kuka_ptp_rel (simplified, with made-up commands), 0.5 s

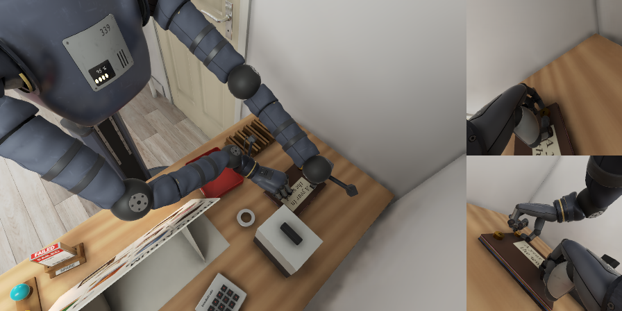R joints 40 -4 -86 63 -32 -64 98, 571 122 21, 52 5 -85, 85 6 52, 0, tips 21 44 80, 17 51 125, 6 44 75, -10 40 66, -22 39 60. L joints 54 4 -55 33 10 -87 110, 651 225 14, 0 0 -100, -16 -99 0, 7, tips 17 -31 106, 18 -62 108, 7 -44 71, -10 -40 63, -21 -39 57. Torso joints 762. Base. Camera 575 -278 743, -25 51 -82, 87 49 3

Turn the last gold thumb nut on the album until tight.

R: PTP_REL {A1 0.05, A2 0.07, A3 0.05, A4 0.10, A5 0.09, A6 0.02, A7 -0.07}
L: PTP_REL {A1 -6.64, A2 19.64, A3 -8.89, A4 30.97, A5 6.64, A6 17.67, A7 -29.62}
L: GRIP(0.0)
L: SET_thumb({thumb_x -0.2, thumb_y 1.1, thumb_z 0.5})
L: SET_index({index_x 0.4, index_y -0.1, index_z 0.7})
L: SET_middle({middle_x 0.1, middle_y -0.1, middle_z -4.8})
L: SET_ring({ring_x 0.2, ring_y 0.1, ring_z -3.5})
L: SET_little({little_x -0.3, little_y -0.4, little_z -2.6})
